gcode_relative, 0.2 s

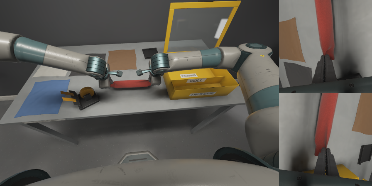R 597 -126 937, 47 0 -88, 88 0 47, 3. L 601 131 937, 47 0 -88, -88 0 -47, 2. Base. Head -6 54. Camera 129 -7 1459, 58 -6 -82, -10 -100 0

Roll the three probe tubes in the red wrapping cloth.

T1 G91 G1 X0.0 Y0.0 Z0.0 A0.0 B0.0 C0.0 S1.7
T2 G91 G1 X0.1 Y0.0 Z0.8 A0.0 B0.0 C0.0 S0.0
